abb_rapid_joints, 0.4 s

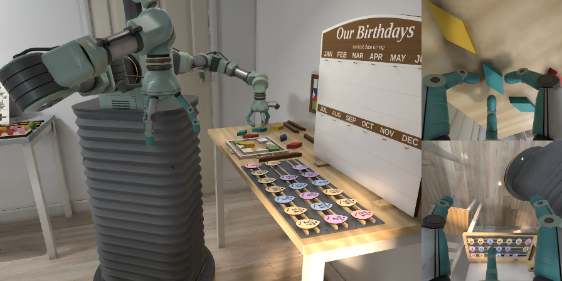R joints 99 81 -71 139 -118 135 101, 276 -353 258, 0 0 -100, 0 100 0, 142, tips 0 -82 147, 71 41 147, -71 41 147. L joints 80 80 -101 92 -116 82 -75, 392 543 23, 0 0 -100, 43 -90 0, 47, tips 0 32 132, 27 -16 132, -27 -16 132. Torso joints 318. Base. Camera 604 -1030 468, -28 91 -31, 96 28 -4
T_ROB_R: MoveAbsJ [98.5,80.7,-70.8,139.1,-118.2,135.5,101.3], vmax, fine, tool0;
T_ROB_R: g_MoveTo 142.1;
T_ROB_R: Set_thumb [0.0,-81.8,146.7];
T_ROB_R: Set_index [70.7,40.8,146.7];
T_ROB_R: Set_middle [-70.7,40.8,146.7];
T_ROB_L: MoveAbsJ [80.4,80.0,-101.5,92.1,-116.0,81.8,-75.4], vmax, fine, tool0;
T_ROB_L: g_MoveTo 47.0;
T_ROB_L: Set_thumb [0.0,32.2,132.1];
T_ROB_L: Set_index [27.0,-15.5,132.4];
T_ROB_L: Set_middle [-27.0,-15.7,132.2];
Set_torso [317.7];
Set_base [0.0,0.0,0.0];

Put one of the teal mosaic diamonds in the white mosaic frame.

T_ROB_L: MoveAbsJ [79.8,79.7,-101.6,92.1,-115.9,80.9,-74.8], vmax, fine, tool0;
T_ROB_L: g_MoveTo 40.1;
T_ROB_L: Set_thumb [0.0,27.7,132.1];
T_ROB_L: Set_index [23.5,-13.5,132.4];
T_ROB_L: Set_middle [-23.5,-13.7,132.2];
